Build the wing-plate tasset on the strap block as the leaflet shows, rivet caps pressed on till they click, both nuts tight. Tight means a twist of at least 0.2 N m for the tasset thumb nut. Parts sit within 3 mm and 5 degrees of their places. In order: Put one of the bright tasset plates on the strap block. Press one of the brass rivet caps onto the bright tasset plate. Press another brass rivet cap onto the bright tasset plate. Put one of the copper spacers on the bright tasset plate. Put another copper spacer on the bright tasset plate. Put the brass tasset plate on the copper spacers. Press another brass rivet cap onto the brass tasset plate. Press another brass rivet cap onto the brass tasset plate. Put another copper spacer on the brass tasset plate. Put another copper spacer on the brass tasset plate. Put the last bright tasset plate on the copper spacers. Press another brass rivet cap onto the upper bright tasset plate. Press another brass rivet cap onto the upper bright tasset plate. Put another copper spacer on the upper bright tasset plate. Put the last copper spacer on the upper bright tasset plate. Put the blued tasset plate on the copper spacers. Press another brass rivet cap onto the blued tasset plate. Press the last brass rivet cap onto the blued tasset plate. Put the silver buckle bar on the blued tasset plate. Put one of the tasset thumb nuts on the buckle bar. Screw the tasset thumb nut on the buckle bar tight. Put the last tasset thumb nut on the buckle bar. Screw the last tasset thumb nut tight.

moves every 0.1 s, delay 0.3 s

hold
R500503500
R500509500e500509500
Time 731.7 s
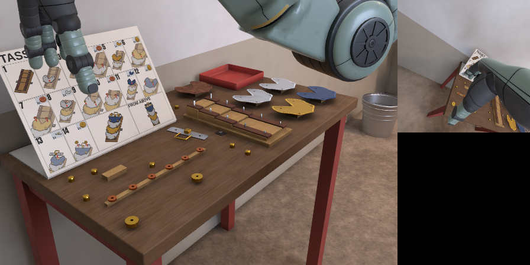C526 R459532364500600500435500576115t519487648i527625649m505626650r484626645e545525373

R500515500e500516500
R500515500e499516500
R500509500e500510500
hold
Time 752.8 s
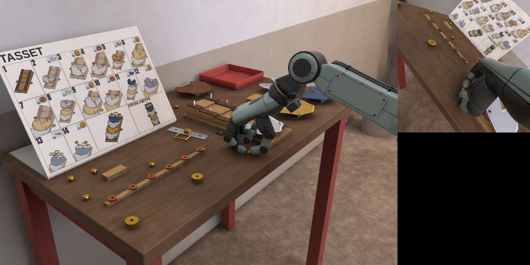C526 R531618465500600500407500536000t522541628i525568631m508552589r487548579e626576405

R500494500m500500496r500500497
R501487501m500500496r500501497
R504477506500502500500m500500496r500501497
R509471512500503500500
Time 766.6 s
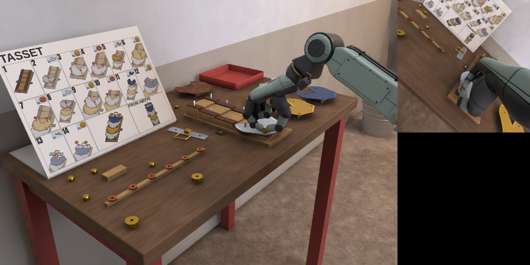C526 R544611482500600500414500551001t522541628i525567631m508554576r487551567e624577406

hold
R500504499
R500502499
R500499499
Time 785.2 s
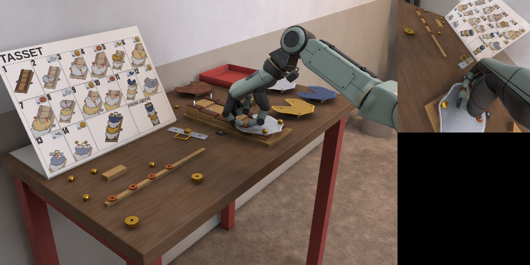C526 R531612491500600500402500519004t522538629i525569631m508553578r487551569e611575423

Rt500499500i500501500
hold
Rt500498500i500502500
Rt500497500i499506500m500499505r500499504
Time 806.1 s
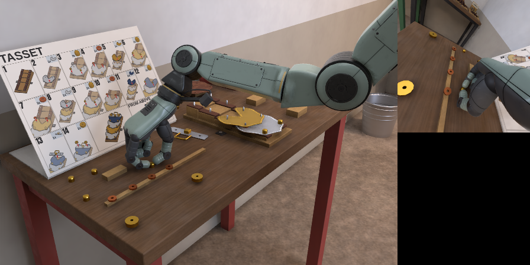C526 R471618451500600500412500452001t522540629i524568631m508552590r487548580e572560432

R500499500t501511495i502490495m500500496r500500497
R500493500m500500496r500500497
R502487501m500500496r500501497
R511481508500504500500m500500496r500501497
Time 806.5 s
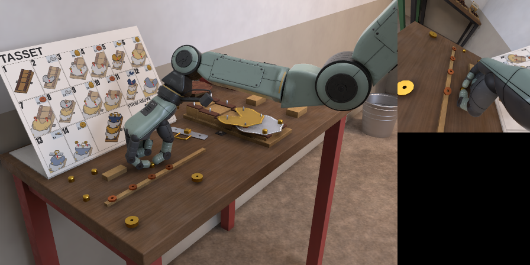C526 R471618451500600500412500452000t522541628i525567630m508552585r487548575e572560432

R522478517500508500500
R532483524499511500500m500500497r500501497
R539491529499512500500
R541496531500513499500m500501498r500501498
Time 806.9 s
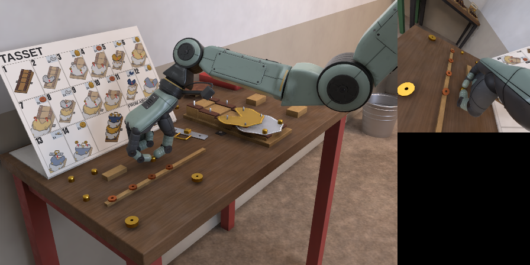C526 R473613452500600500411500454000t522541628i525567631m508552580r487549571e574561432

R540497531500514499500
R540498531500515499500m500502499r500501499
R541498531500516499500
R541498531500516499500
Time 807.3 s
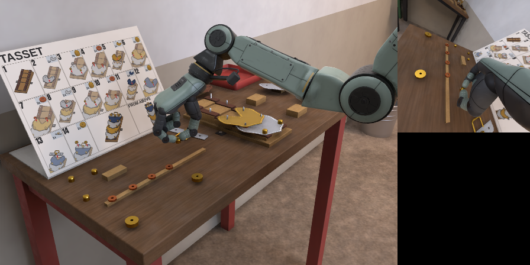C526 R491607466499600500404499473000t522541628i525567631m508553577r487551568e590569431

R541498531500515499500
R541498531500515499500
R541498531501515499500
R541498531501515499500
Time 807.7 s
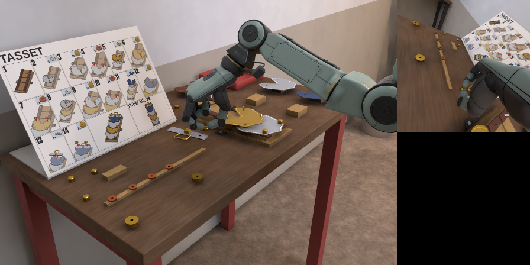C526 R508606479499600500400499496001t522541628i525567631m508554576r487551567e601572429

R540498531500515499500
R539498531500513499500
R537498530500511499500
R532501525500509499500
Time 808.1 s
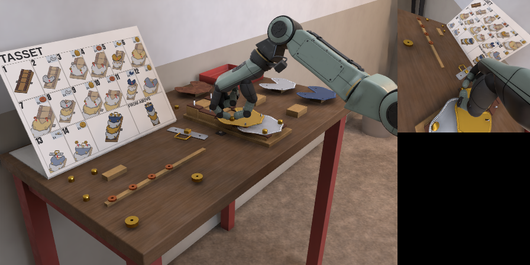C526 R524605491499600500401499516001t522541628i525567631m508554576r487551567e607574427

R525503519501506499500
R515506511501503499500
R507507505
R502505502
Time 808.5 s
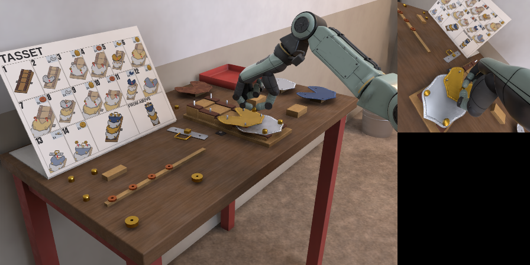C526 R540604503499600499406499533001t522541628i525567631m508554576r487551567e612574427

hold
hold
hold
R500501500
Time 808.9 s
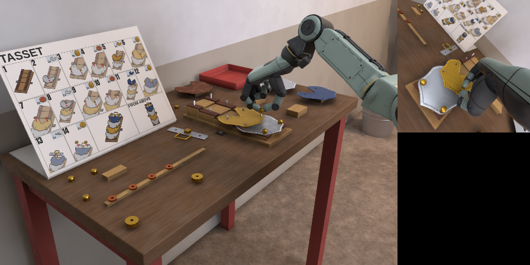C526 R545607506500600500406500535001t522541628i525567631m508554576r487551567e613574427

R500503500
R500504499
R500503499
R500503500
R500503500
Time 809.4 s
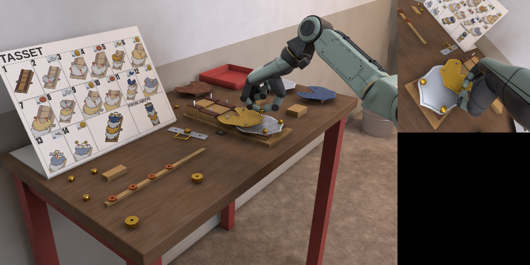C526 R545607507500600500406500535001t522541628i525567631m508554576r487551567e613574427

R500502500
hold
hold
R500503500
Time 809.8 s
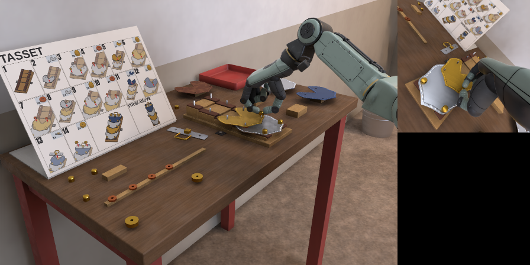C526 R545609506500600500406500535001t522541628i525567631m508554576r487551567e613574427

R500505500
R500506500
R500508500
R500508500
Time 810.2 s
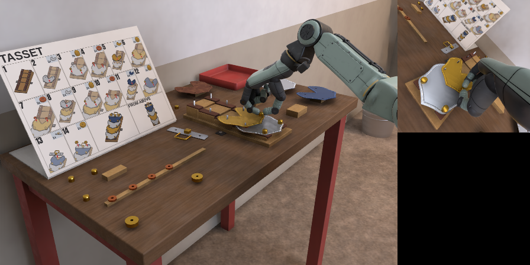C526 R545610507500600500406499535001t522541628i525567630m508554576r487551567e613574427

hold
R500505499
R500502499
R500499499
R500497499
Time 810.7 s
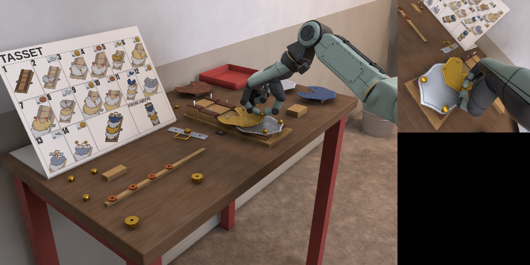C526 R545610507499600501407499535001t522540628i525567630m508554576r487551567e613574426

R500497499
hold
hold
Rt501505498i501495497
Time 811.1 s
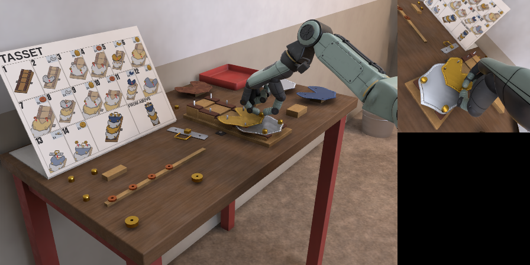C526 R545610507500600500406500535001t522541628i525567631m508554576r487551567e613575427

R500497500t500499500i500499500
Ri500501500
Rt500499500
Rt500498500i500502500
Rt500496500i499506500m500499505r500498504
Rt501493501i499509500m500500507r500497507
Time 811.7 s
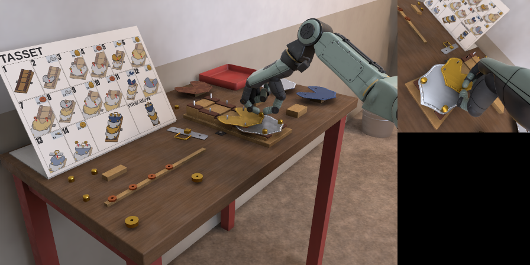C526 R545609506500600500406500535002t522540629i525567631m508554576r487551567e613574427

Ri499508500m500500507r500498509
Rt500498500m500500507r500499507
Rm500499506r500500505
hold
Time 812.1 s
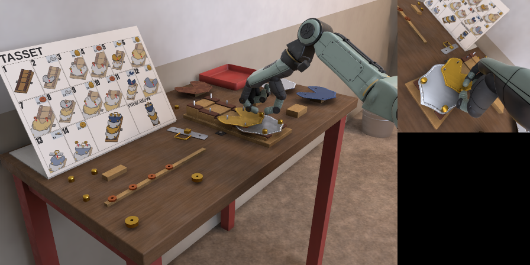C526 R545609506500600500406500535008t522536629i524573631m508553581r487549571e613574427

Rm500499502
R500499500
Rm500500501
R499496499
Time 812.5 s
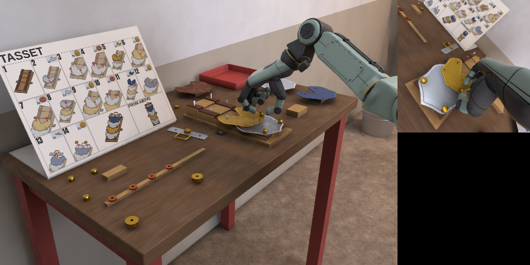C526 R545609507500600500406500535012t522535629i524578631m508553589r487548579e613574427

R497490498
R489488491500502500500
R477491480500504500500
R468496471500505500500
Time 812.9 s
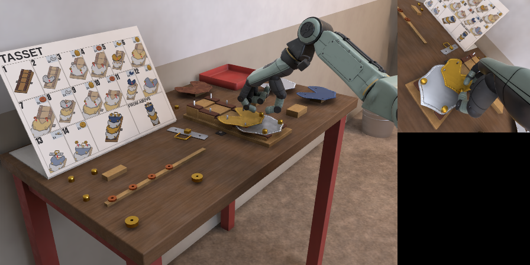C526 R544608506500600500406500535012t522535629i524578631m508553589r487548579e613574427

R463499467500506500500
R461501466500507500500
R461502466500507500500
R462502466500508501500
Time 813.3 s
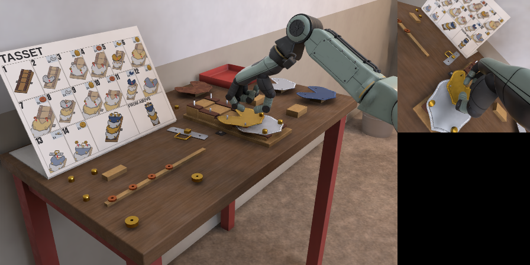C526 R531604495500600500410500543012t522535629i524578631m508553589r487548579e611575423

R461502466499508501500
R461502466499508501500
R461502466500508501500
R462503466500508500500
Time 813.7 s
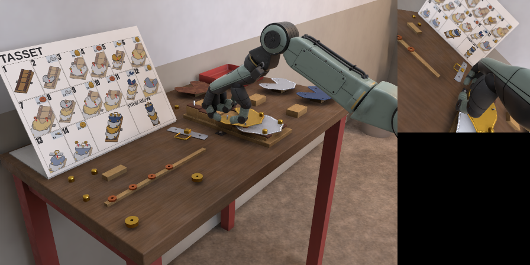C526 R514605480500600500415500553012t522535629i524578631m508553589r487548579e607575419

R461502466500509500500
R461502466500509501500
R461501466500508501500
R462501467500508500500
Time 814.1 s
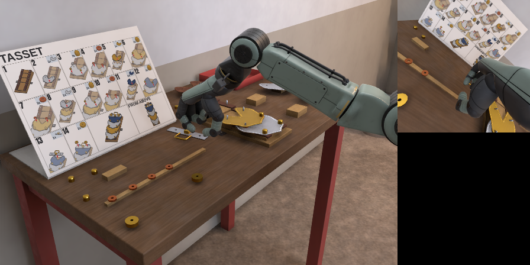C526 R499606467501600500422501563012t522535629i524578631m508553589r487548579e601574418

R462502466500509500500
R461502466500508501500
R461502466500508501500
R461502466500508501500
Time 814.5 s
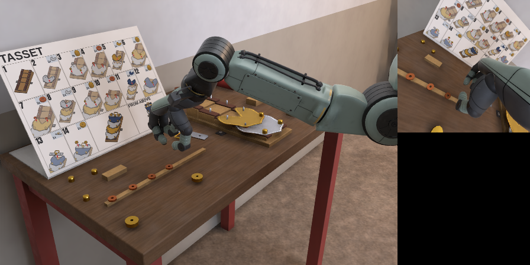C526 R481607452501600500431500573012t522535629i524578631m508553590r487548579e589571416

R461501466500507500500
R463501467500507500500
R465501469500506501500
R468501472499505501500
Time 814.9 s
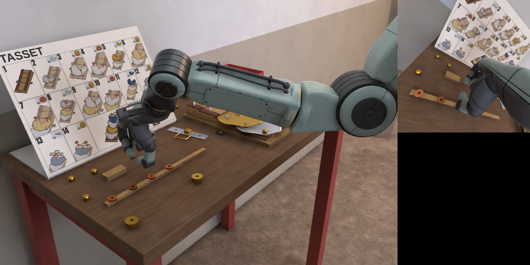C526 R462608435501600500442500582012t522535629i524578631m508553590r487548579e568561410

R473500477499504501500
R479500481500503501500
R486500488500502500500
R492500493500501500500
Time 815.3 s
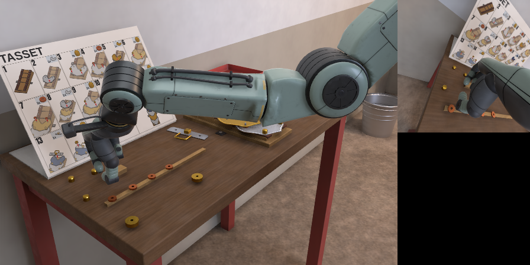C526 R449609423500600500449500586012t522535629i524578631m508553590r487548579e555551405

R497500498
hold
hold
hold
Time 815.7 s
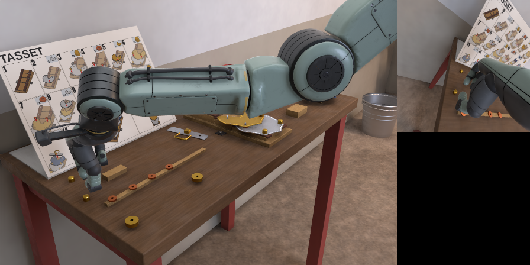C526 R443609419501600500451500587012t522535629i524578631m508553590r487548579e547543402

R498505499
R497511498
R497516498
R498518499t500502500i500498500
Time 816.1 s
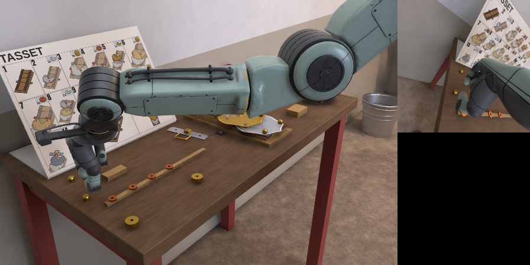C526 R443609419500600500451500587012t522535629i524578631m508553590r487548579e547543402

R499514500t500505500i500495500
R501509500i500495500
Ri501494500
R500501500i501494500
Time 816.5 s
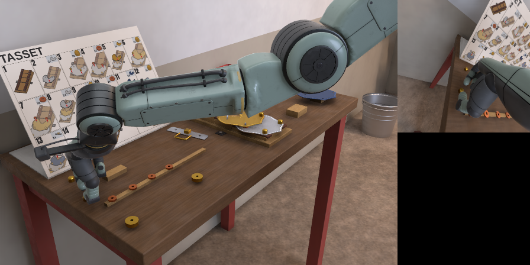C526 R442617418501600500451500587010t522536629i524577631m508553590r487548579e544539401

Rt501501500i501494500
Rt500502500i500494500
Rt500500499i500498498
Rt501504497i501495496m500500497r500500498
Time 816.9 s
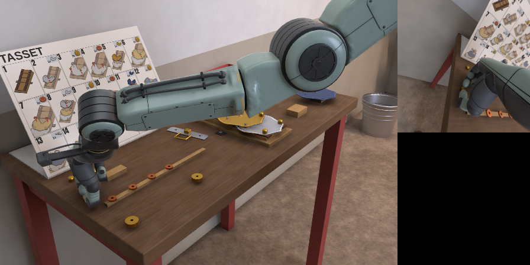C526 R442618418500600500451500587002t522540629i525569631m508553590r487548579e543538401

Rt501509495i502492494m500499496r500500496
Rt501510495i501492495
Rt501511496i502490496m500500496r500500497
Rm500500496r500500497
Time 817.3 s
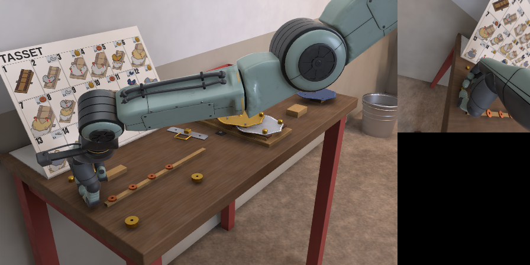C526 R442618418500600500451500587001t522540628i525567630m508552587r487549577e543538401

R500498500t501509497i502492497m500500496r500500497
R502493501t501506497i501494497m500500496r500501497
R504488504t500506497m500500496r500501497
R512488510m500500496r500501497
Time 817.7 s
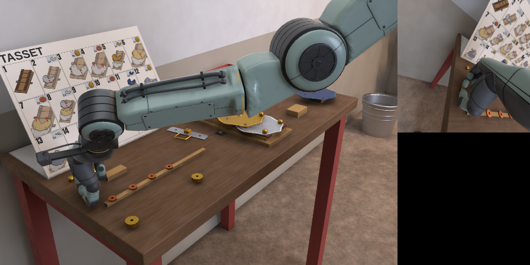C526 R442618418500600500451500587000t523540629i525567631m508552583r487549574e543538401

R520490516t501507497i501493496m500501497r500501497
R524493519t501509496i501491495
R528494523t501510495i501490494m500502499r500501498
R533496528500500500500t501511495m500501499r500501499
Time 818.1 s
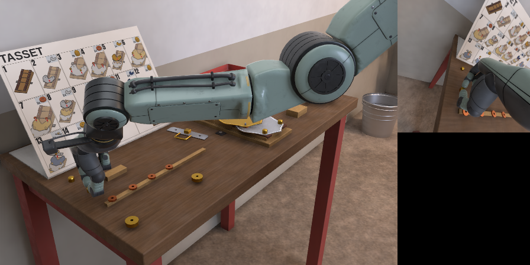C526 R446613421500600500451500587000t522541629i525567631m508552578r487550570e548544402

R538497531t501512495i502488494
R541497533
R543496535
R543496536
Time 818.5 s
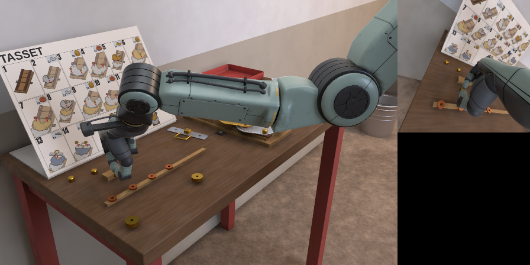C526 R459611432499600500451500587001t523541629i525567631m508554576r487551567e562557407

R542497535
R542497535
R542497535
R543496535
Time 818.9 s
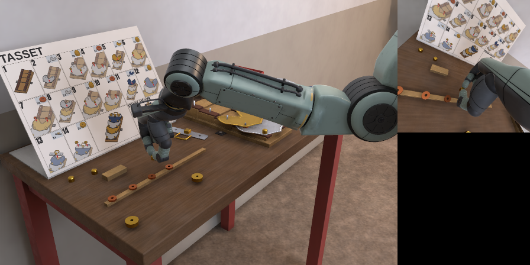C526 R477609447499600500451500587000t523541629i524567632m508554576r487551567e579567412

R543496534
R542496534
R541497534
R542497535
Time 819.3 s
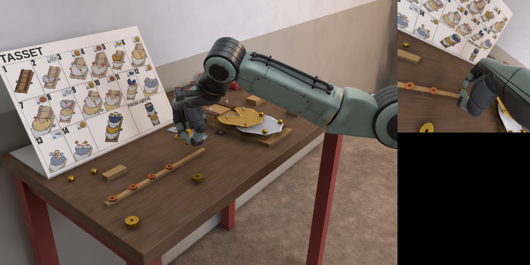C526 R499607464499600500451500587000t523541629i524567632m508554576r487551567e597573416

R542496534
R541496533
R537498531
R531500526
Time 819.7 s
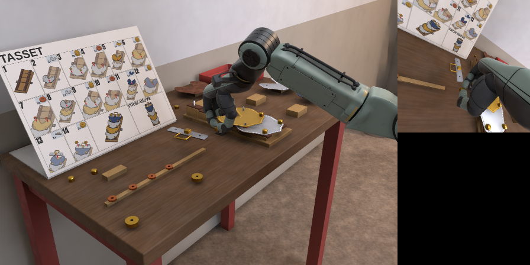C526 R515606477499600500451500587000t523541629i524567632m508554576r487551567e606575416

R522503518
R512506510
R505506504
Rt500510495i502489494
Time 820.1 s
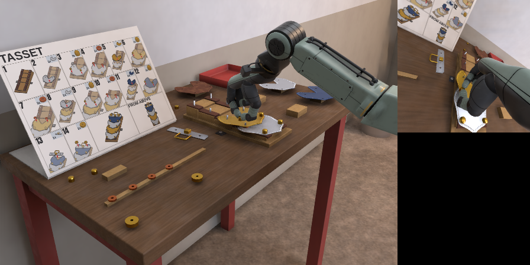C526 R531605490499600500451500587000t523541629i524567632m508554576r487551567e614576415

Rt500507497i502493496
Rt499506497i501494496
hold
R500501500t500506497
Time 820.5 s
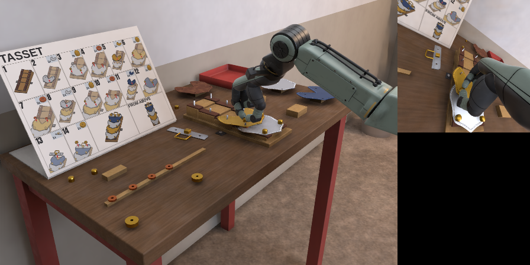C526 R533607491500600500451500587000t522541629i524567632m508554576r487551567e614576415

R500503500
R500504500
R500503500
R500503500
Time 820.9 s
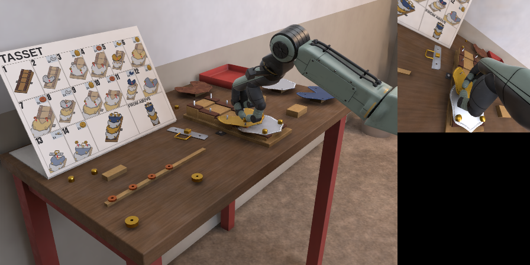C526 R533607491500600500451500587001t521541629i525567631m508554576r487551567e614576415

R500503500
R500503499
hold
hold
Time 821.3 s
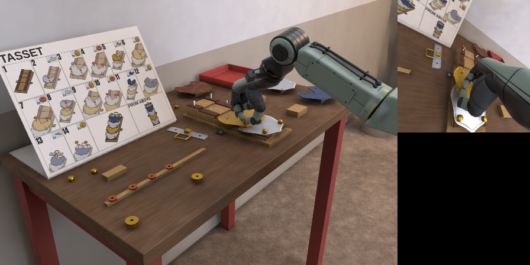C526 R532609492500600500451500587001t521541629i525567631m508554576r487551567e615576415

Ri501493496
Rt502507497
R500502500t502509496i502491495
R500504500t502510495i502490494
R500506499t502511495i502489494
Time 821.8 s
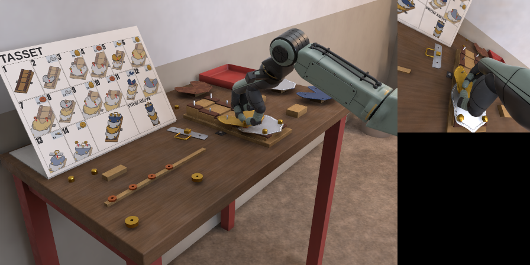C526 R532609491500600500451500587001t521541629i524567631m508554576r487551567e615576415

R500508499t502512494i502488493
R500509499
Ri502489494
R500507499
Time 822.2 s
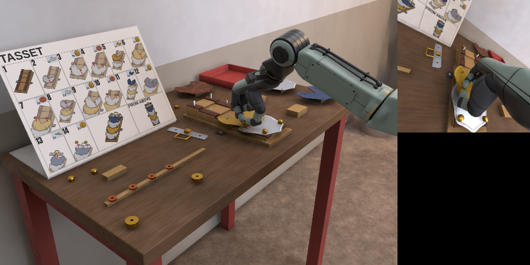C526 R533610492499600501451499587001t521540629i525567631m508554576r487551567e615576414

R500504499
R500501499
R500499499
R500498499
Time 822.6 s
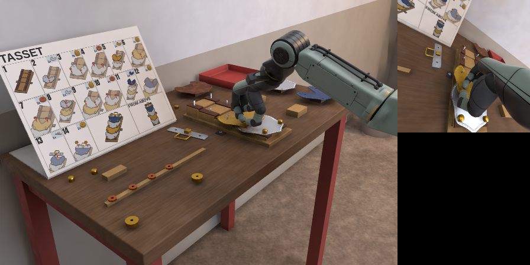C526 R533610492499600500451499587001t521540629i525567630m508554576r487551567e615576414

R500498499
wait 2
R500498499t501506497i501494497
Rt500499500i500499500
Ri500501500
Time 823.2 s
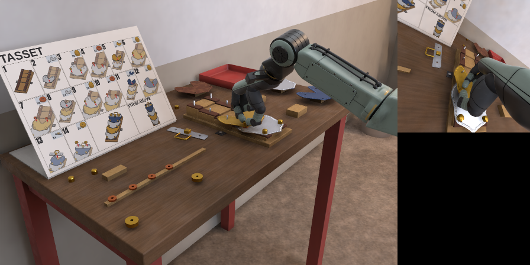C526 R533609492500600500451500587000t521541629i524567631m508554576r487551567e615576414

hold
Rt500498500i500501499
Rt500498500i500501499
Rt500495500i499505500m500500501r500500501
Rt501493500i499510500m500499506r500498506
Rt501495500m500498509r500499506
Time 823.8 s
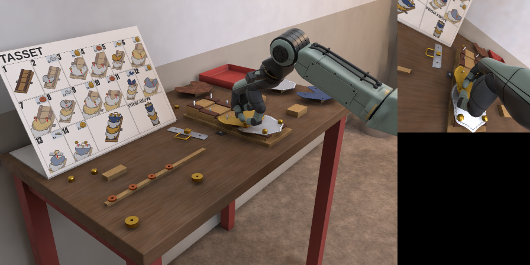C526 R533609491500600500451500587003t521539629i524568631m508554576r487551567e615576414

Rt501499500m500498509r500499507
Rm500500507r500499506
Rr500499505
R500499500m500501503r500499503
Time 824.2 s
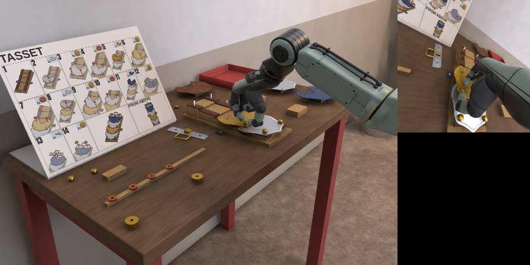C526 R533609491500600500451500587013t522533629i523578631m508552583r487550573e615576414

hold
Rr500500501
R500499500
R499496499
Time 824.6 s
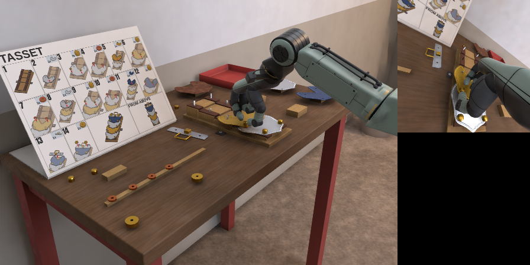C526 R533609491500600500451500587012t522534629i523578631m508553589r487548579e615576414

R497490498
R490489491
R477492479
R468496470t500499500i500501500
R463500467
